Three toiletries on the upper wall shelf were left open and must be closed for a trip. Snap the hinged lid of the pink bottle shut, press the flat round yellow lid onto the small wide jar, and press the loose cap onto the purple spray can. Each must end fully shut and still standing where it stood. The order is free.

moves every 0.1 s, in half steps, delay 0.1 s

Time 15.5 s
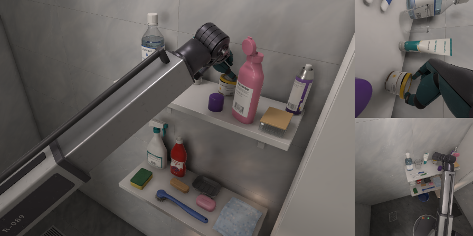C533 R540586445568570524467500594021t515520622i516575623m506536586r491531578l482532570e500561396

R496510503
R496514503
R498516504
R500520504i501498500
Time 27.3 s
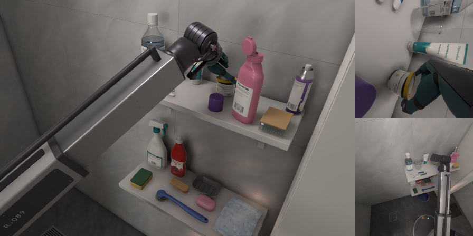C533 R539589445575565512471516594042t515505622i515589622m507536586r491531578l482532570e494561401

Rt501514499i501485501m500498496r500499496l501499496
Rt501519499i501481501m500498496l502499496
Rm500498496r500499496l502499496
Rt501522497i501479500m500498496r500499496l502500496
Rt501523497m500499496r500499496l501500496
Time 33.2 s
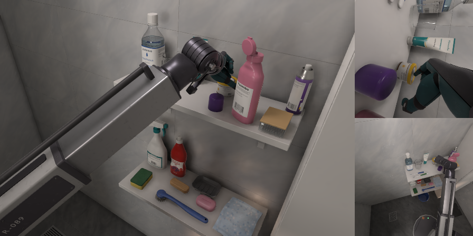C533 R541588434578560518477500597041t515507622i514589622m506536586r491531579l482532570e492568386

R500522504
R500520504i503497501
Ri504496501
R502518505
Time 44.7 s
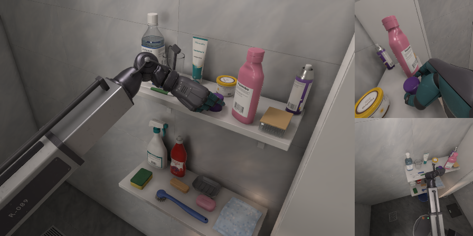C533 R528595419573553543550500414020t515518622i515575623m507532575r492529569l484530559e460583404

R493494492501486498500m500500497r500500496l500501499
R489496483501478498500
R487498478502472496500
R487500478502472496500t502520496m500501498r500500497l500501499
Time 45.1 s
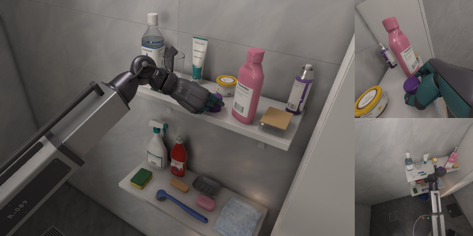C533 R526595416568552552561500421020t515518622i515575623m507532572r492528566l483530558e458583397

R488502480502476496500
R491504491501486498500
R496504498500494500500t502516497i502485498
R499502502t500505499i500495500r500501500
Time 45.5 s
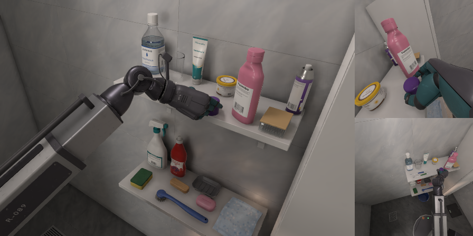C533 R524595413560550562572500430020t515518622i515575623m507533570r492528564l483531556e456585385

Rt500499500i500501500m500500501r500500501
hold
Rt499499500
Rt499499500i500500499
Rt499497500i500502500
Rt500494499i500508499m500500504r500500503l500499504
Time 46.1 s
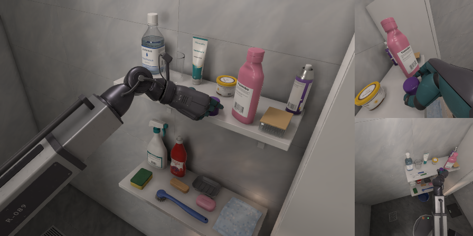C533 R524596413560550562572500431024t515515622i515577623m507532571r492528566l483531557e456586385

Rt500492500i500510499m500500507r499501505l500500505
Rt501495500i500506499m499502511r499501505l500500509
R497500501501500498500t500499501i500502500m499502510r500501504l500500505
R497502501510498489500t500501500m499503509r500501503l500500506
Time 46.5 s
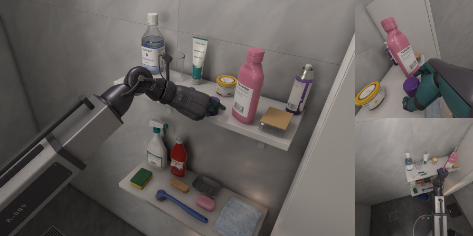C533 R524596413560550562572500431036t515509622i515586623m506533579r492529571l483531563e456586385

R497504501519496480500r500501503l500500505
R497504501523494478500r500501503
R497504501523494476500m500501501r500501503
R497506501523494476500m500501501r500501503l500501502
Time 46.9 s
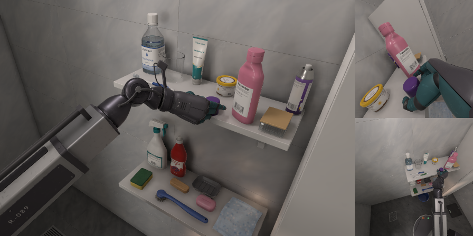C533 R524596413564532570574499433036t515510622i515586623m506535586r492531576l482531568e453596380

R496506500523496476500
R498506499523496476500
R497506501523494478500l500501502
R496504503514496487500
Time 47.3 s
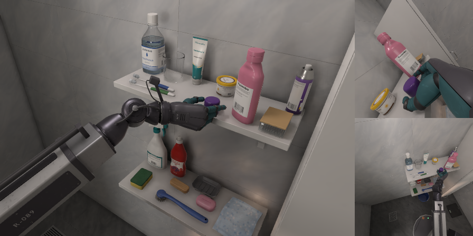C533 R524596412565507576576497435036t515510622i515586623m506536587r492531578l482531569e452607377

hold
R498498504
hold
hold
hold
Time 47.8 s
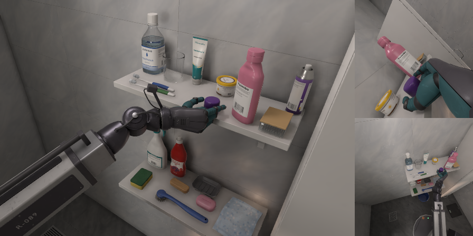C533 R524596413564502577577497436036t515510622i515586623m506536587r492532579l482532570e452608377

hold
R496498503t500501500i499498500
Rt500504500i499494500
Rt500508500i500491500
Rt500510500i500489500
Rt500508500i500489500
Rt500501500i500493500
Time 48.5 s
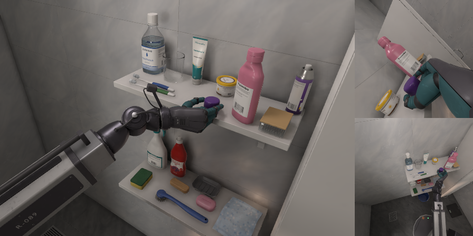C533 R524596413564502577577497436025t515517622i515577623m506536587r492532579l482532570e452608377

Rt501510498i502484498m500499498r500499497l501500499
Rt503528491i505468492m501498496r500499496l501499497
Rt504542483i506458484l502499496
Ri505460485m500498496r500499496l502499496
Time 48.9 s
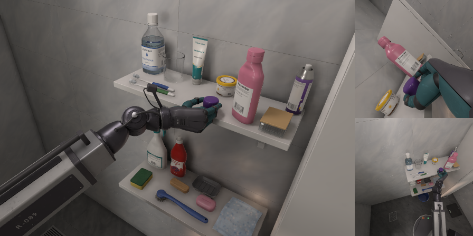C533 R524596413564502577577497436023t515516622i517572623m506535584r492531576l482531568e452608377

Rt505545481i504457482m500498496r500499496l502499496
Rm500498496r500499496l501499496
Rm500499496r500499496l501499496
R498498499m500499496r500499496l501500497
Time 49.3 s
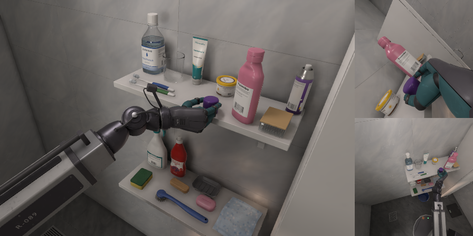C533 R524596413564502577577497436021t515517622i517572623m507533580r492530572l484530563e452608377

R498484481500498500500t506544481m500499496r500499496l501500497
R502468461500494500500m500499496r500499496
R516458443499492497500i506457483m500499496r500499496l500500498
R530454432499492497500r500499496l500501499
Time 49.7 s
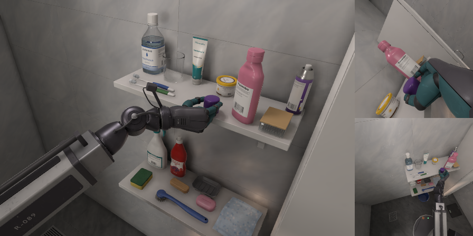C533 R524591406562502579579497438020t515516622i517572623m507532575r492529568l484530559e454603368

R541452429500492500500t506545480m500500497l500501499
R549452431500492500500
R556452439498492499500
R561450446498492499500t505544481m500501498r499501498l500501499
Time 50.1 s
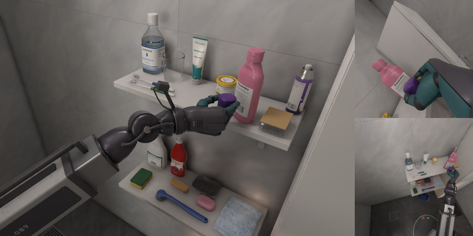C533 R532582393557502582582496443020t516517622i514572623m507531572r492528566l483530558e461597357

R567448462500492500500
R570444477500492500500
R573444497500494500500r500501498
R574446518501494498500
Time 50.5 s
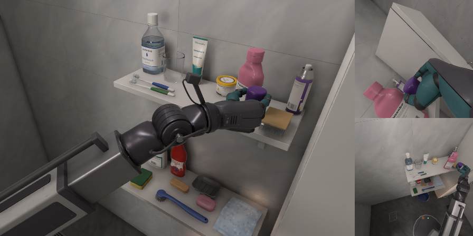C533 R549569383551503586586496449020t516517622i514572623m507532570r492529565l483531556e481583347

R573452537501494498500
R572460548500494500500
R569466558500492500500
R566472563502492501500
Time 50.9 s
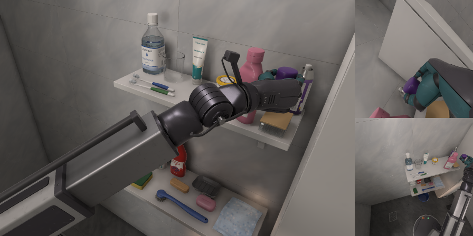C533 R566559391546503589589496454020t516517622i514572623m507532570r492529564l483531556e500574354

R564480569502492501500
R562484572500492500500
R561490569500492500500
R554494566503492499500
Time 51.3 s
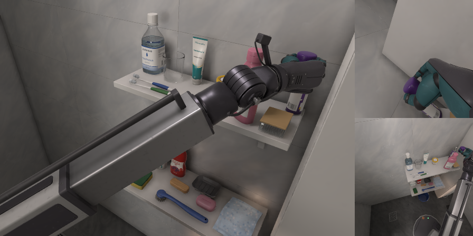C533 R581555406540503592592496460020t516517622i514572623m507532570r492529564l483531556e516569364

R541500552503492499500
R526506538500494500500
R510506521
R498502508500498500500t504543481i508456482
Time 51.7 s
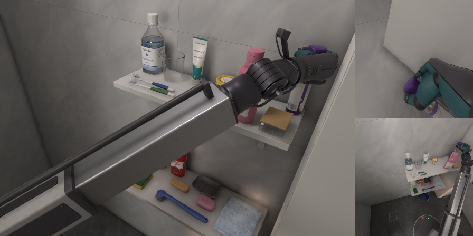C533 R590555415535502594594496465020t516517622i514572623m507532570r492529564l483531556e525570370

hold
hold
hold
hold
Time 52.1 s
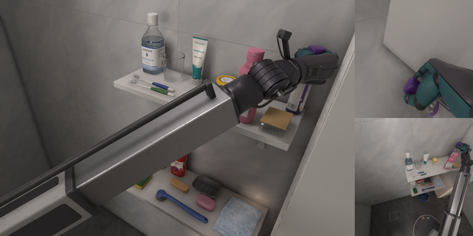C533 R590555415534502594594497466020t515517622i515572623m507532570r492529564l483531556e525570370

R496496503
R495496502
hold
hold
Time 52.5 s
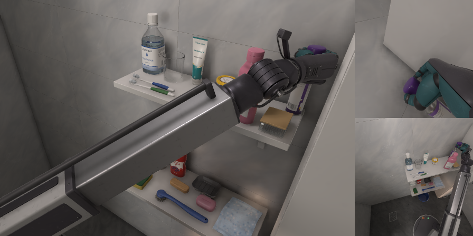C533 R589555415534502594594497466020t515517622i515572623m507532570r492529564l483531556e525570370

hold
R493506505
R489516508
R491524509
R495528504
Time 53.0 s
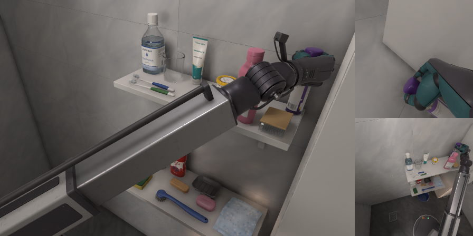C533 R588559416535502594594497466020t515517622i515572623m507532570r492529564l483531556e524573370

R496526503
R496522503
R496518503
R496514503
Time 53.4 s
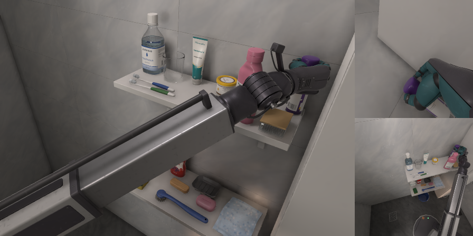C533 R588564416534502594594497466020t515517622i515572623m507532570r492529564l483531556e523578370

R497508501
hold
R496500503
hold
R496502503
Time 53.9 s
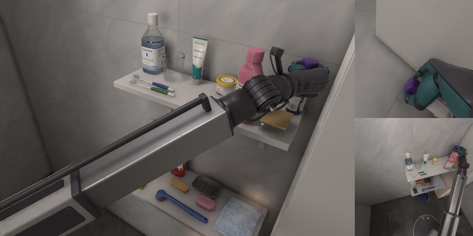C533 R588565416535502594594497466020t516517622i515572623m507532570r492529564l483531556e523579370

R496508503
R496514503
R496520503
R498524504
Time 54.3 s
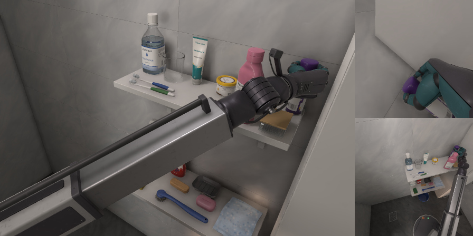C533 R588566416535501594594496465020t518517622i517572623m507532570r492529564l483531556e523580370

R500524504t502543482i506455481
hold
R500516504
hold
hold
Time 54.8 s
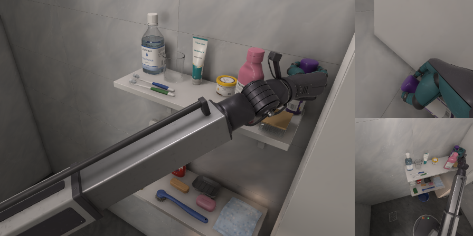C533 R588567416535501594594496465020t522518622i517573623m507532570r492529564l483531556e523581370

R498508504
R498500504
R498494504
R498492504
R496492503
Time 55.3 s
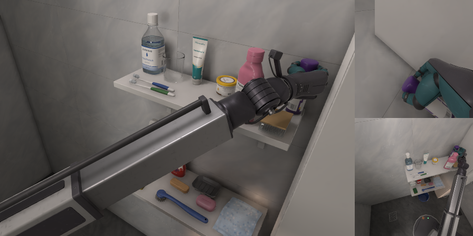C533 R588566416534502594594496466020t520518622i515573623m507532570r492529564l483531556e523580370

hold
Rt503542482
hold
hold
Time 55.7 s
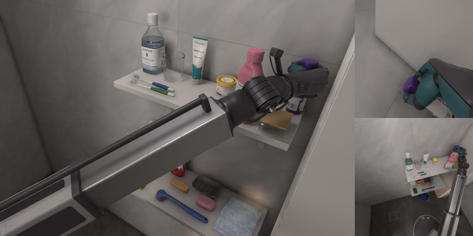C533 R588566416534502594594497466020t518517622i515572623m507532570r492529564l483531556e523579370

hold
hold
R497494501
R497492501t504543482i508455482
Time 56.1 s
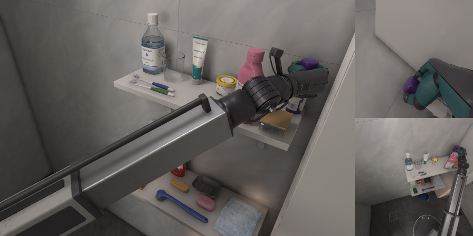C533 R588566416534502594594497466020t518517622i515572623m507532570r492529564l483531556e523579370

R496494503
hold
hold
hold
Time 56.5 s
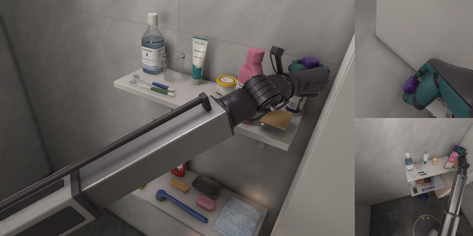C533 R588565416534502594594497466020t519518622i515572623m507532570r492529564l483531556e523578370

hold
hold
R496502503
R496506503
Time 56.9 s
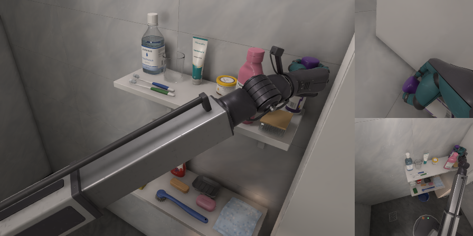C533 R588565416534502594594497466020t519518622i515572623m507532570r492529564l483531556e523578370

R496508503
R496508503t502533489i505465489r500500499
Rt500512498i501488499
Rt498500500i498501500r499500500
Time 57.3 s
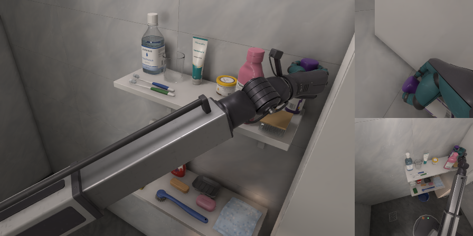C533 R588567416534502594594497466021t521517622i520572623m507532570r492529564l483531556e523580370

R497500501t498500500r499500500
Rt499500500i498500500r500501500
Rt499500500i499500500r501500500
Rt499498499i499502499m500500501l500500501
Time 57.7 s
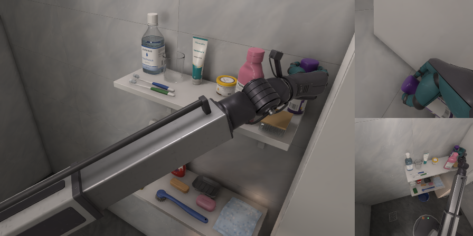C533 R588567416535502594594497466024t520515622i515575623m507532570r492529565l483531556e523580370

Rt498495499i500506499m500500503r500500503l500499504
Rt497494499i500510499m500502511r499500503l500499507
Rt497494500i500510499m500501508r499501510l500500506
Rt497497501i500506500m500502509l500501509
